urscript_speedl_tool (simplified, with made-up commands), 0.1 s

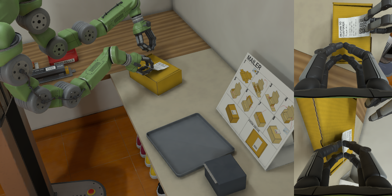R -94 1020 1658, 62 62 49, 48 -79 38, 0, tips 18 -7 145, 18 5 145, -18 7 146, -18 -5 146. L -86 985 1783, 29 89 -36, -79 0 -62, 0, tips 19 6 146, 18 -7 146, -18 -8 146, -18 5 146. Base. Camera 1134, -6 59 81, 99 10 0

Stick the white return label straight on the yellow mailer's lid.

right: speedl(in_tool([0.000, 0.000, 0.000, 0.00, -0.07, 0.05]), a=5)
right: rq_move(255)
right: set_thumb([0.000, 0.000, 0.000])
right: set_index([0.000, 0.000, 0.000])
right: set_middle([0.000, 0.000, 0.000])
right: set_ring([0.000, 0.000, 0.000])
left: speedl(in_tool([0.167, -0.019, 0.143, 0.00, 0.00, 0.00]), a=5)
left: rq_move(255)
left: set_thumb([0.000, 0.000, 0.000])
left: set_index([0.000, 0.000, 0.000])
left: set_middle([0.000, 0.000, 0.000])
left: set_ring([0.000, 0.000, 0.000])
set_base([0.000, 0.000, 0.00])
